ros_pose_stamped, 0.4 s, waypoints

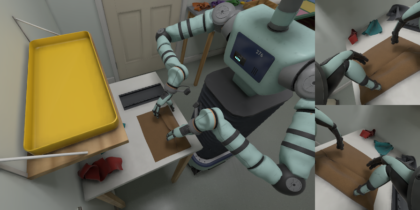R 449 -36 57, -8 31 -95, 100 0 -9, 73, tips 12 -4 105, 18 82 105, 3 81 105. L 449 84 56, -8 -30 -95, -100 -1 9, 72, tips 12 3 105, 18 -82 106, 4 -81 105. Base. Camera 676 338 709, -26 -54 -80, -92 40 3
right_pose: {position: {x: 0.4489, y: -0.0364, z: 0.0574}, orientation: {x: -0.702, y: -0.693, z: -0.081, w: 0.142}}
right_gripper: {position: 0.0725}
right_thumb: {thumb_x: 0.0124, thumb_y: -0.0036, thumb_z: 0.1048}
right_index: {index_x: 0.0181, index_y: 0.0817, index_z: 0.1052}
right_middle: {middle_x: 0.0035, middle_y: 0.0815, middle_z: 0.1053}
left_pose: {position: {x: 0.4485, y: 0.0840, z: 0.0564}, orientation: {x: 0.707, y: -0.689, z: 0.077, w: 0.140}}
left_gripper: {position: 0.0715}
left_thumb: {thumb_x: 0.0124, thumb_y: 0.0027, thumb_z: 0.1048}
left_index: {index_x: 0.0178, index_y: -0.0816, index_z: 0.1055}
left_middle: {middle_x: 0.0035, middle_y: -0.0812, middle_z: 0.1052}
base: {forward: 0.0000, left: 0.0000, turn_left: 0.000}

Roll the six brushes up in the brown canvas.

right_pose: {position: {x: 0.4354, y: -0.0312, z: 0.0576}, orientation: {x: -0.698, y: -0.698, z: -0.111, w: 0.114}}
right_thumb: {thumb_x: 0.0124, thumb_y: -0.0034, thumb_z: 0.1048}
right_index: {index_x: 0.0180, index_y: 0.0819, index_z: 0.1052}
right_middle: {middle_x: 0.0035, middle_y: 0.0821, middle_z: 0.1052}
left_pose: {position: {x: 0.4357, y: 0.0789, z: 0.0576}, orientation: {x: 0.703, y: -0.695, z: 0.109, w: 0.109}}
left_thumb: {thumb_x: 0.0125, thumb_y: 0.0026, thumb_z: 0.1048}
left_index: {index_x: 0.0177, index_y: -0.0818, index_z: 0.1055}
left_middle: {middle_x: 0.0036, middle_y: -0.0814, middle_z: 0.1052}
